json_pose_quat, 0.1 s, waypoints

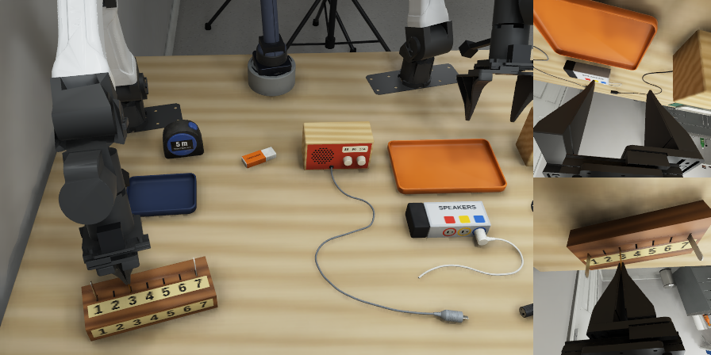R 475 -324 70, 44 2 -90, -6 100 0, 1. L 312 312 105, 57 -17 -80, 23 97 -4, 75. Camera 958 -233 743, -67 16 -73, 23 97 0
{"right": {"position": [0.475, -0.324, 0.070], "rotation": [0.229, -0.032, 0.973, 0.005], "gripper": 0.001}, "left": {"position": [0.312, 0.312, 0.105], "rotation": [0.310, 0.103, 0.943, -0.057], "gripper": 0.075}}

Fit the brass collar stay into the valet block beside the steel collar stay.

{"right": {"position": [0.475, -0.323, 0.070], "rotation": [0.230, -0.032, 0.973, 0.005], "gripper": 0.018}}
